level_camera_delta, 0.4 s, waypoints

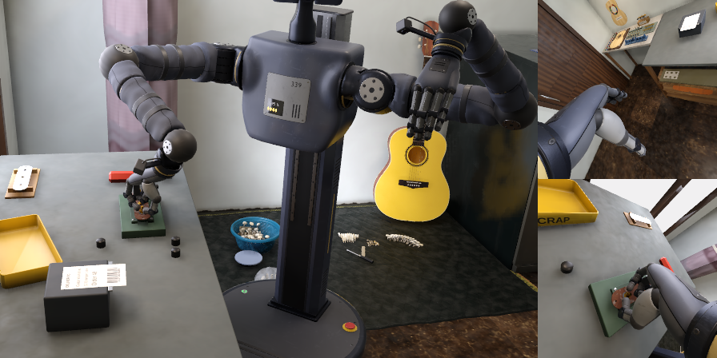R -257 702 1366, -1 100 0, -80 0 59, 6, tips 18 32 106, 18 62 108, 7 44 74, -10 40 66, -22 39 59. L 326 394 1216, 0 100 0, 45 0 89, 96, tips 15 12 123, 21 -106 124, 4 -106 125, -13 -107 122, -28 -104 102. Camera 740, 2 40 92, 100 -6 0

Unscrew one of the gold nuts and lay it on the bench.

R500500500500499500494t499505500i500494499m500500499r500500500l500500500 L499499501500500500500
